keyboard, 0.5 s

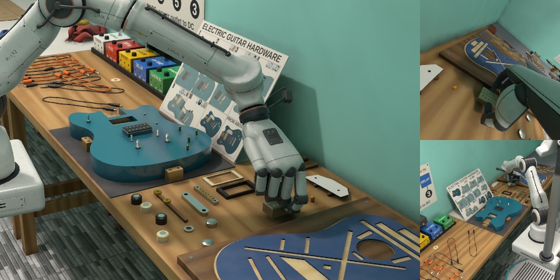R 168 698 1223, 1 100 -1, 49 -2 -87, 18, tips 24 40 154, 24 93 156, 9 64 89, -14 61 80, -31 59 72. Base. Camera 1520, 1 41 91, 100 -2 0

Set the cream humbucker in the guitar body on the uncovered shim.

> a32 r47 w35 x15
